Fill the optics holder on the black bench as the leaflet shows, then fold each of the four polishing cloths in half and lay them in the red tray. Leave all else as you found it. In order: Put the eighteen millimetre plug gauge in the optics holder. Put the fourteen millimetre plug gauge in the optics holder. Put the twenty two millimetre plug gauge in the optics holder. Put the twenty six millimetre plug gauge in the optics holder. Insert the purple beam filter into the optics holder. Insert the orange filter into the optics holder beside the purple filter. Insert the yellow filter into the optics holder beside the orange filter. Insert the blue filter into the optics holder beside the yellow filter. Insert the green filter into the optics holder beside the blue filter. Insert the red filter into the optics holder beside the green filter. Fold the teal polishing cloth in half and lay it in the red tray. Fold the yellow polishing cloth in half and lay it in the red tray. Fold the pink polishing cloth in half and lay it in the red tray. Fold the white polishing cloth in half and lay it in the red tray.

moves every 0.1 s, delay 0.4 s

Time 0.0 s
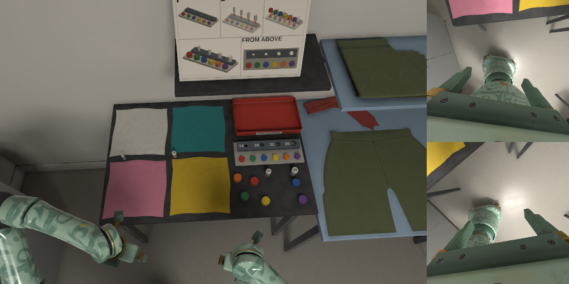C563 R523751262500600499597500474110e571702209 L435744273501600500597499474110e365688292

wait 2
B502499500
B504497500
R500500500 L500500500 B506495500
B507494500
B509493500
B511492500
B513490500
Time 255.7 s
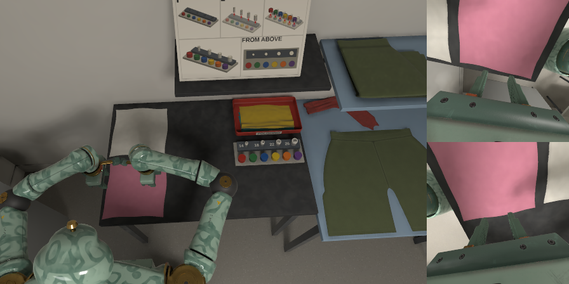C563 R441780346500600500494500600043e510733324 L393779345500600500506500400044e332747314

R502508500 L501505500500500500494
R504514500 L501509500
R505518501 L502512501500500500496
R505521502 L502514501
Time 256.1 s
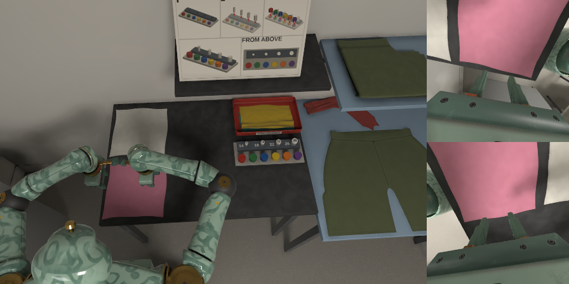C563 R440781346500600500494500600043e509733324 L392779345500600500506500400044e331747314

R505522501 L502514502500500500496
R504523500 L503515502
R502523500499500500500 L503515502500500500497
R501521500 L502514501
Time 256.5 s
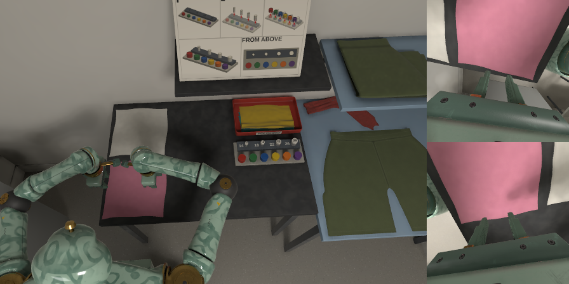C563 R441786346500600500494500600043e510737323 L393783346500600500506500400034e332750313

R500518500500500500500 L502512501
R500513500 L502508500e504511497
R500508499 L501505500
R500504499
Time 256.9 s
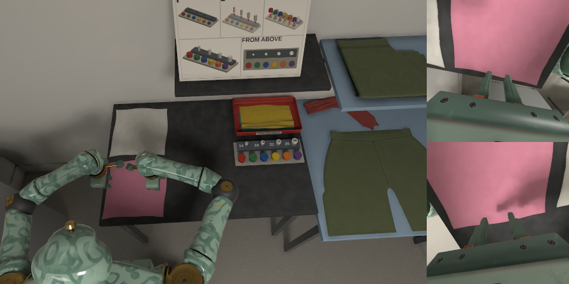C563 R443796347500600500494500600043e511744322 L394790347500600499506499400027e334755313

hold
hold
hold
R500500499
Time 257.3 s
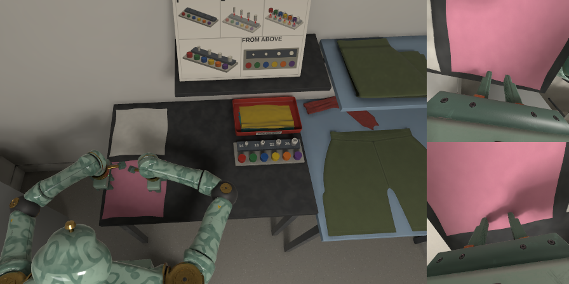C563 R443801347500600499494501600043e511748321 L395794347500600499506499400027e335759312

R500501499
R500502499
R500503499
hold
hold
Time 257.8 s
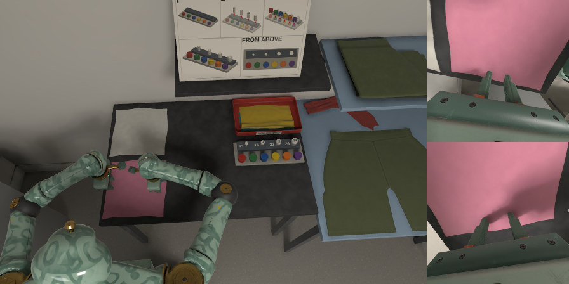C563 R443802347500600499494501600043e511748321 L395794347500600499506499400027e335759312

R500503499500500500490
R500503499500500500490
R500503499500500500490
hold
R500503500500500500494
hold
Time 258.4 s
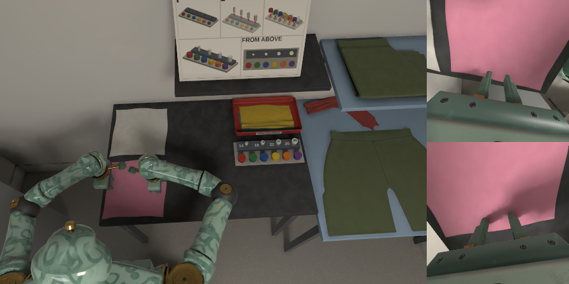C563 R443803347500600499494501600035e511749321 L395794347500600499506499400027e335759312

R501503500500500500490
R501503500500500500490
R501503500500500500494
hold
